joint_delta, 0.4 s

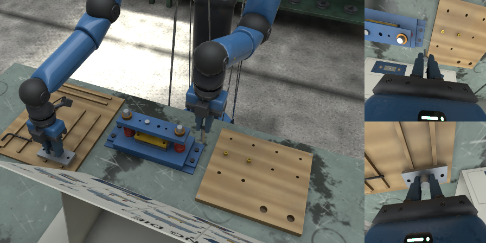R joints 16 34 47 1 -76 -8, 626 -365 34, 10 -1 -99, 13 99 0, 25. L joints -17 23 92 0 -113 8, 543 76 174, 2 0 -100, 15 99 0, 14. Torso joints 825. Base. Camera 1111 138 842, -64 -14 -75, -22 98 1

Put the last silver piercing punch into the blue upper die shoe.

R500501498500500500476 L391518512504493611486 B500500500
